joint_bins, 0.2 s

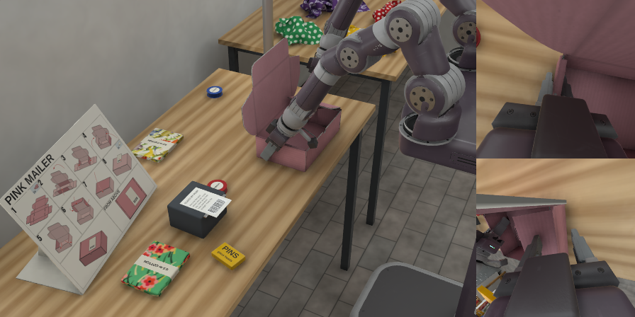R joints 5 46 25 86 59 30 -60, 506 -134 97, 15 42 -90, 6 -91 -42, 60. L joints -11 28 90 32 -84 8 94, 527 129 25, 50 5 -87, 2 -100 -5, 15. Torso joints 779. Base. Camera -181 1364 1076, 44 -67 -60, -85 -52 -5

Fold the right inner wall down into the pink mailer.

123 130 128 128 127 120 133 162 128 128 128 128 128 128 128 31 128 128 128 128
